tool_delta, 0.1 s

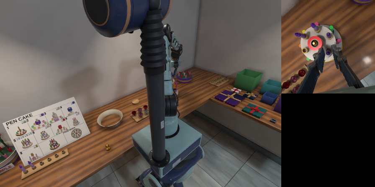R 227 554 1134, -4 95 30, 99 -2 17, 23. Base. Camera 773, -6 53 85, 99 11 0

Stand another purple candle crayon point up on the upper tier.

R502500494500500500500 B500500500
